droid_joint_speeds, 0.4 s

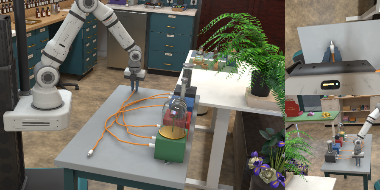R joints -14 24 117 20 34 -72, 521 159 18, 6 21 -98, 94 -34 -1, 12. Torso joints 362. Camera 290 -1605 687, 14 92 -37, 99 -13 6

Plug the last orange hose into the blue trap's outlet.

[0.07, -0.08, -0.13, -0.20, 0.07, 0.86, 1.00, 0.000]
